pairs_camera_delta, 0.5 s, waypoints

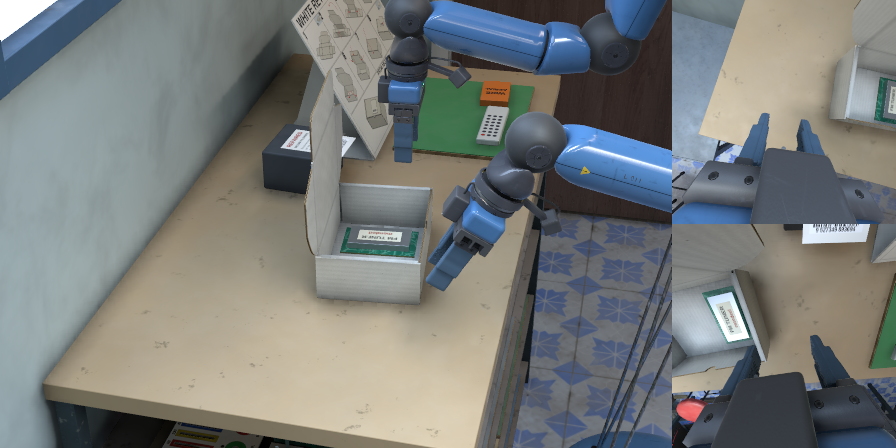R 116 -132 1849, 2 86 51, 18 -51 84, 69. L 139 59 1490, -48 72 51, 13 -51 85, 40. Base. Camera 976, -2 -86 -52

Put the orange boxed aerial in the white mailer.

R: position x=+63 y=-66 z=+114 rotation rx=+1.0 ry=+25.0 rz=+14.9 grip=+12 | L: position x=+0 y=+0 z=+0 | base forward=+0 left=+0 turn_left=+0.0
